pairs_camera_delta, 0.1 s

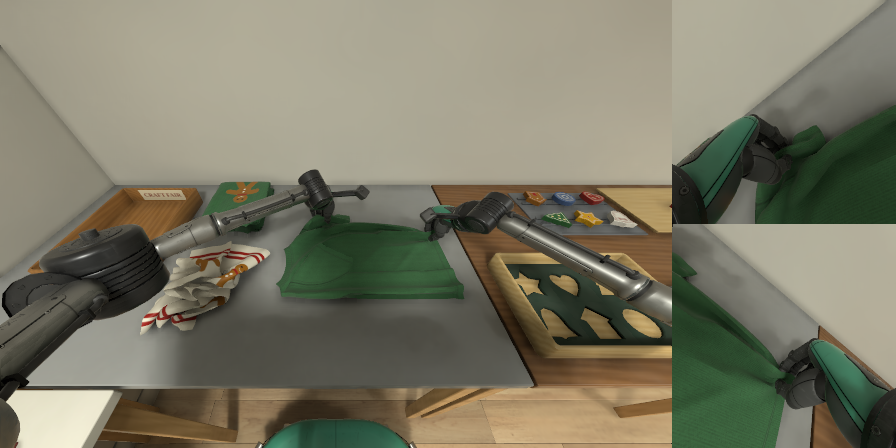R 269 35 631, -1 68 73, 0 -73 68, 1, tips 16 43 122, 21 58 124, 4 59 124, -13 56 121, -28 59 109. L -25 -14 681, 2 69 72, 1 72 -69, 0, tips 16 -44 121, 21 -58 124, 4 -57 124, -12 -55 122, -28 -58 110. Base. Head 0 36. Camera 481, 0 -71 -70

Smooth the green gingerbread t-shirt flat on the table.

R: position x=+0 y=+1 z=+2 rotation rx=-0.2 ry=+0.0 rz=+0.0 grip=-1 thumb thumb_x=+1 thumb_y=+13 thumb_z=-4 index index_x=-1 index_y=-9 index_z=-2 middle middle_x=+0 middle_y=-5 middle_z=-1 ring ring_x=+0 ring_y=-3 ring_z=+0 little little_x=+0 little_y=-3 little_z=+0 | L: position x=-1 y=+2 z=+2 rotation rx=-0.3 ry=-0.1 rz=+0.1 thumb thumb_x=+1 thumb_y=-10 thumb_z=-4 index index_x=+0 index_y=+8 index_z=-3 middle middle_x=+0 middle_y=+2 middle_z=-1 ring ring_x=+0 ring_y=+0 ring_z=+0 little little_x=+0 little_y=+0 little_z=+0 | base forward=+0 left=+0 turn_left=+0.0
